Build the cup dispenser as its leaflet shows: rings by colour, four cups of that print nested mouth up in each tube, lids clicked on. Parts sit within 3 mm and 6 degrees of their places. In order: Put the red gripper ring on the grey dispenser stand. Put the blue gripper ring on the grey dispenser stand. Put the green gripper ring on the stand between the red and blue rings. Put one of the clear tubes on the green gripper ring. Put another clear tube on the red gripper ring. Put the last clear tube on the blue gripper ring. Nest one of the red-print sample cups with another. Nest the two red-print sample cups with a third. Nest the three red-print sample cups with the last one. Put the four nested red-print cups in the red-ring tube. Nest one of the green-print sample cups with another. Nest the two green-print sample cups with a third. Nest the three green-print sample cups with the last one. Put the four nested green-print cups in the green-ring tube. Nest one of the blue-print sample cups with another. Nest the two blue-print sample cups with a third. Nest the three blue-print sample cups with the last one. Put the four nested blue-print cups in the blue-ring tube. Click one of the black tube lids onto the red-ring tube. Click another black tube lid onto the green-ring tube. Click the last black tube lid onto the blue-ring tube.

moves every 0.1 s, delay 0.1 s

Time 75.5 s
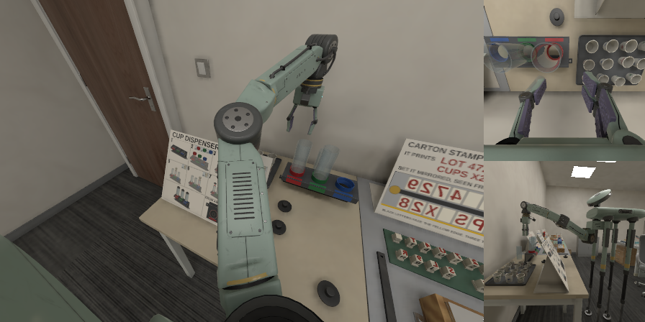C539 R555573389500600500410500543064e499543325 E526539

B522541500
B522542500
R500501500 B521540500
B518536500
B517534500
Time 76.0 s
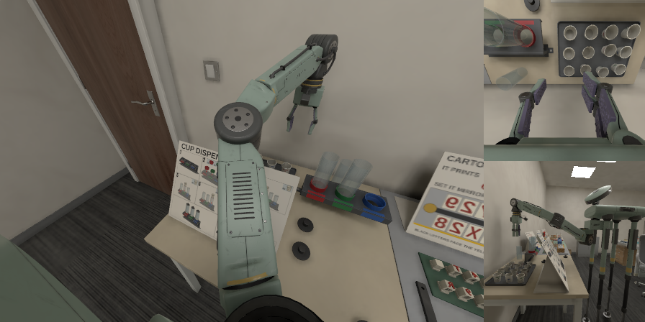C539 R556573389500600500410500543064e500543325 E526539

B515530500
B513525500
B510519500
B507514499
B504509500
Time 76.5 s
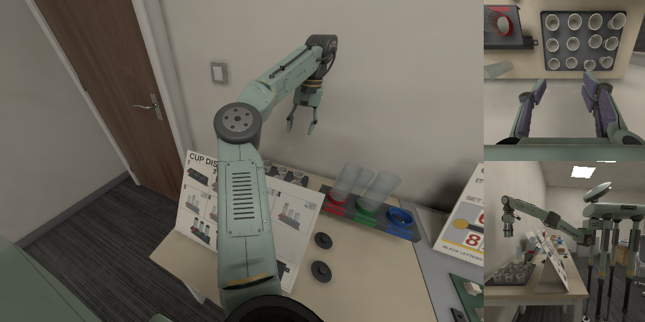C539 R555573389500600500410500543064e499543325 E526539

hold
hold
hold
hold
hold
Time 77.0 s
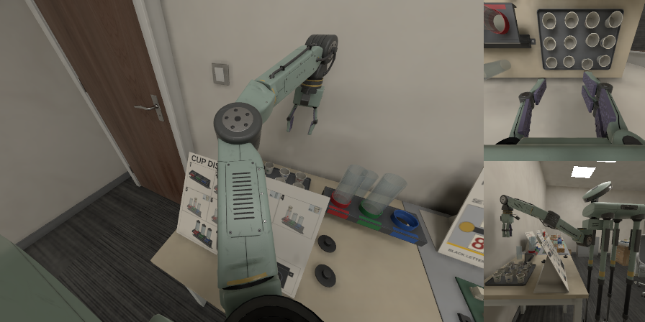C539 R556573389500600500410500543064e499543325 E526539

E495502
E476510
E446523
E419534
E409538
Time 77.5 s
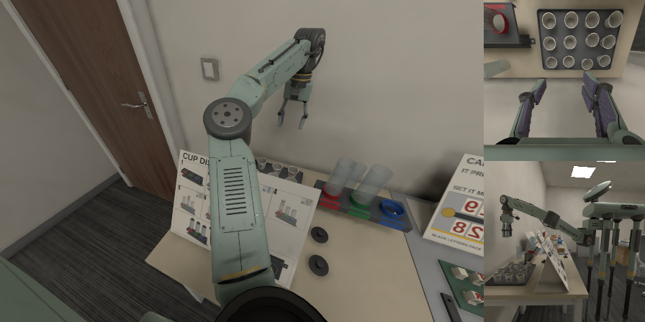C541 R542572393500600500407500536064e491542325 E521541

E422533
E451521
hold
hold
hold
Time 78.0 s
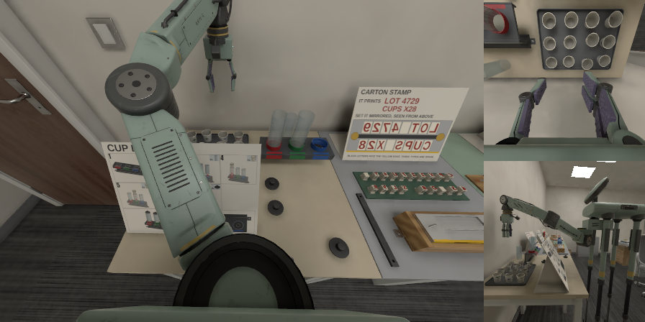C550 R481569398500600500400500500064e458539317 E501550

hold
hold
hold
R510499501500500500505
R522500503
R536505504
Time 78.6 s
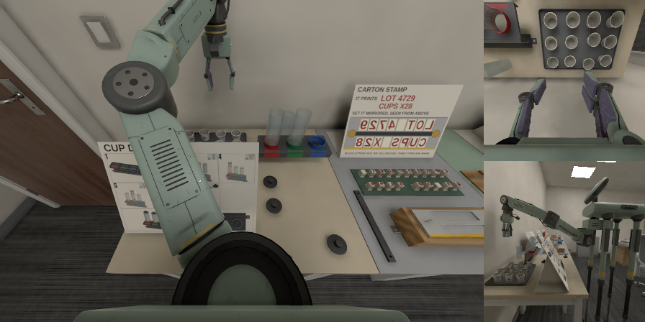C550 R483569398500600500400500499067e458539317 E500550

R544510505
R547513506e521503513
R549515507e524503513
R548515506e525505513
R549516506e527508513
